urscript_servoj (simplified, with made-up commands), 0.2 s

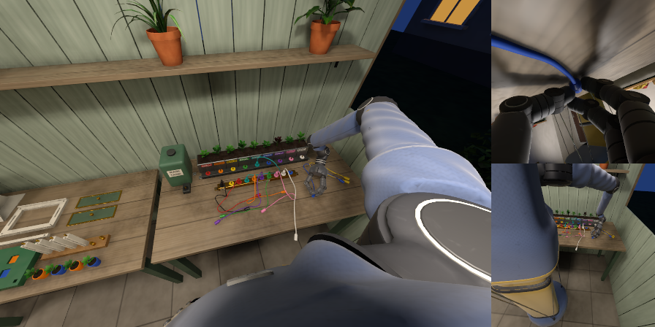R joints 77 52 -142 60 -76 63 -123, 453 -627 862, -60 57 -57, -80 -49 36, 0, tips 0 -9 172, 15 19 178, -15 2 172. Torso joints 923. Base. Camera 128 -39 1737, 61 -26 -75, -40 -92 0
servoj([1.3438, 0.9152, -2.4801, 1.0516, -1.3309, 1.1051, -2.1399])
rq_move(255)
set_thumb([0.000, -0.009, 0.172])
set_index([0.015, 0.019, 0.178])
set_middle([-0.015, 0.002, 0.172])
set_torso([0.923])
set_base([0.000, 0.000, 0.0000])

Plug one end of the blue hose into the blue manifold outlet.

servoj([1.3400, 0.9200, -2.4744, 1.0524, -1.3192, 1.0961, -2.1399])
set_thumb([0.000, 0.010, 0.162])
set_index([0.015, -0.008, 0.167])
set_middle([-0.015, -0.006, 0.168])
set_base([0.000, 0.000, 0.0001])
